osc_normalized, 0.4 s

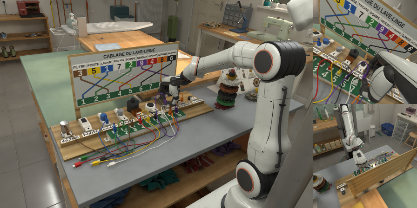R 650 -62 118, 5 9 -99, 100 -2 5, 2, tips 23 47 154, 27 78 157, 9 64 90, -14 61 80, -31 59 72. Base. Camera -167 578 727, 70 -50 -51, -55 -83 6

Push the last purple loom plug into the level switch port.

[0.340, -0.088, -0.182, 0.183, -0.002, 0.022, 1.00, 0.000, 0.000, 0.000, 0.000, 0.000, 0.000, 0.000, 0.000, 0.000, 0.000, 0.000, 0.000, 0.000, 0.000, 0.000, 0.000, 0.000, 0.000]
